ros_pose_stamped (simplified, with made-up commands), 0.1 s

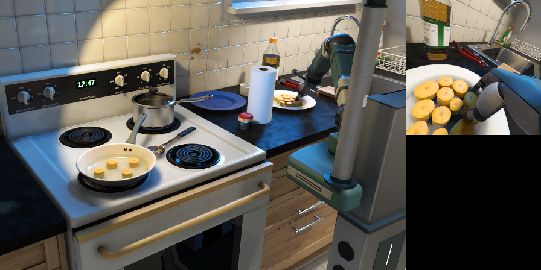R 696 -404 23, 34 18 -92, 47 -88 0, 27, tips 15 18 124, 15 76 126, 6 44 74. Base. Camera -722 1067 725, 76 -49 -42, -53 -85 4
pose: {position: {x: 0.6964, y: -0.4040, z: 0.0225}, orientation: {x: -0.951, y: -0.236, z: -0.192, w: 0.049}}
gripper: {position: 0.0269}
thumb: {thumb_x: 0.0153, thumb_y: 0.0178, thumb_z: 0.1242}
index: {index_x: 0.0152, index_y: 0.0759, index_z: 0.1256}
middle: {middle_x: 0.0063, middle_y: 0.0436, middle_z: 0.0742}
base: {forward: 0.0000, left: 0.0000, turn_left: 0.000}

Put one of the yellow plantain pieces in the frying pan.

pose: {position: {x: 0.6963, y: -0.4040, z: 0.0223}, orientation: {x: -0.952, y: -0.235, z: -0.192, w: 0.048}}
gripper: {position: 0.0217}
thumb: {thumb_x: 0.0153, thumb_y: 0.0228, thumb_z: 0.1242}
index: {index_x: 0.0152, index_y: 0.0699, index_z: 0.1256}
middle: {middle_x: 0.0063, middle_y: 0.0437, middle_z: 0.0738}
base: {forward: -0.0001, left: 0.0000, turn_left: 0.000}
